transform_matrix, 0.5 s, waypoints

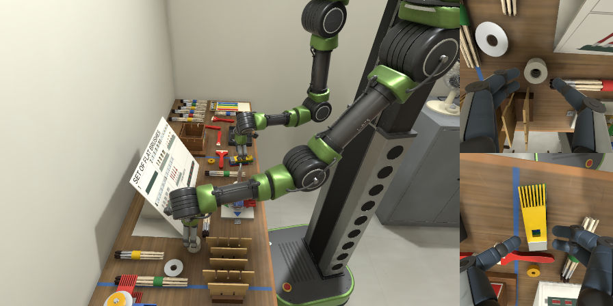R 350 -257 49, 0 0 -100, 1 100 0, 44, tips 0 -31 129, 12 30 131, -12 30 131. L 616 181 71, 0 0 -100, -28 -96 0, 53, tips 0 35 145, 12 -34 147, -12 -35 146. Base. Camera 640 737 808, -19 -79 -59, -98 21 4
right matrix: -1.000 0.010 -0.004 0.350 0.010 1.000 -0.002 -0.257 0.004 -0.002 -1.000 0.049; gripper: 0.044; thumb: 0.000 -0.031 0.129; index: 0.012 0.030 0.131; middle: -0.012 0.030 0.131
left matrix: 0.961 -0.277 -0.001 0.616 -0.277 -0.961 0.003 0.181 -0.001 -0.002 -1.000 0.071; gripper: 0.053; thumb: 0.000 0.035 0.145; index: 0.012 -0.034 0.147; middle: -0.012 -0.035 0.146
base: 0.000 0.000 0.000

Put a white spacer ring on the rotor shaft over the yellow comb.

right matrix: -1.000 0.009 -0.003 0.350 0.009 1.000 -0.001 -0.257 0.003 -0.002 -1.000 0.030; gripper: 0.034; thumb: 0.000 -0.024 0.130; index: 0.012 0.022 0.131; middle: -0.012 0.022 0.130
left matrix: 0.961 -0.277 0.000 0.617 -0.277 -0.961 0.003 0.180 -0.001 -0.003 -1.000 0.042; gripper: 0.045; thumb: 0.000 0.031 0.145; index: 0.012 -0.030 0.147; middle: -0.012 -0.030 0.146
